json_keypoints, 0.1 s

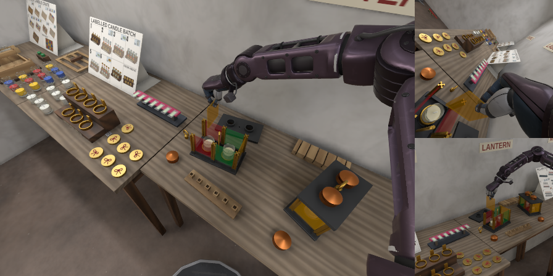R 591 18 216, 15 -2 -99, 51 86 6, 0, tips 12 33 105, 14 44 106, 6 38 54, -8 35 49, -18 34 44. Base. Head 4 50. Camera 129 4 591, 64 5 -76, 7 -100 0
{"arm": {"points": [573.8, 20.3, 334.6, 586.2, 9.7, 215.3, 596.4, 26.8, 216.5], "thumb": [12.3, 32.8, 104.8], "index": [13.8, 43.7, 105.6], "middle": [5.6, 37.8, 54.3], "ring": [-8.3, 34.8, 49.0], "little": [-18.1, 34.2, 44.5]}, "base": [0.0, 0.0, 0.000], "head": [0.069, 0.869]}

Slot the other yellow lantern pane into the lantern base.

{"arm": {"points": [564.9, 61.8, 322.6, 577.7, 51.7, 203.2, 587.7, 69.0, 204.5], "thumb": [14.2, 41.9, 101.9], "index": [15.8, 34.5, 102.5], "middle": [5.6, 37.3, 54.5], "ring": [-8.4, 34.9, 48.7], "little": [-17.8, 34.2, 44.5]}, "base": [0.0, 0.1, 0.000]}
